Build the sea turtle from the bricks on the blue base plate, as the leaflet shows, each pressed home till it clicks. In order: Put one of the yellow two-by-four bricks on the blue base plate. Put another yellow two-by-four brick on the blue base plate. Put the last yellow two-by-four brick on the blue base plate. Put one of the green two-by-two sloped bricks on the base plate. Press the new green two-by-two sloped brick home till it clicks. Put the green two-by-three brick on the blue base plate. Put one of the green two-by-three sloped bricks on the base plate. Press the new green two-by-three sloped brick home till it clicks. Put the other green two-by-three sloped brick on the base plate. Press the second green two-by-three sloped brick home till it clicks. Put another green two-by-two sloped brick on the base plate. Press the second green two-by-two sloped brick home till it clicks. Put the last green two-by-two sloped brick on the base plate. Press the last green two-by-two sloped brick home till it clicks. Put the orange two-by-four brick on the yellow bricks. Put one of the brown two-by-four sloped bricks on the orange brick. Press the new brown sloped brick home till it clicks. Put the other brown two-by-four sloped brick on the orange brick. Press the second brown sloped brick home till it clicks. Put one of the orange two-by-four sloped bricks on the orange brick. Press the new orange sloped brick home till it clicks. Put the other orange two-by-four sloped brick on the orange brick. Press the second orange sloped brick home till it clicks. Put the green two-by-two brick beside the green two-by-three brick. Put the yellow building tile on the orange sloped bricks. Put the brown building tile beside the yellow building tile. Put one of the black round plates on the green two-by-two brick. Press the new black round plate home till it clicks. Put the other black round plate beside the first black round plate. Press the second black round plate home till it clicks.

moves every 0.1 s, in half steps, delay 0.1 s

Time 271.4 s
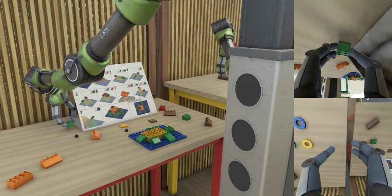C515 R599554557500600499425500434041t500470645i512529647m488529647e598554480 L408597506530595489551494586028t500523645i512480646m488477647e449529443

L439528472502452500500
L459540481502466500500
L482538490
L495526497
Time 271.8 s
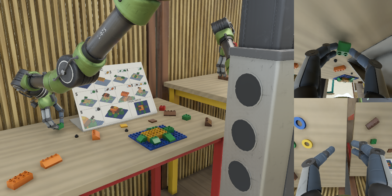C515 R599554556500600499425500434041t500470645i512529647m488529647e598554480 L398600502532595498527493596028t500523645i512480646m488477647e445529438

hold
hold
hold
hold
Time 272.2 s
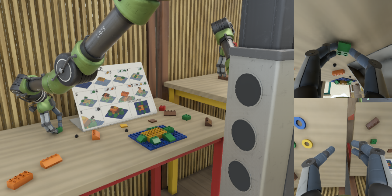C515 R599554557500600499425500434041t500470645i512529647m488529647e598554480 L397604501531595499524493597028t500523645i512480646m488477647e444528438

Lt500495499i500505499m500505499
Lt500501500i500501500m500501500
Lt500501500i500498500m500498500
Lt500502500i500497500m500497500
Lt500503500i500496500m500496500
Lt500506500i500492500m500495500
Lt500504500
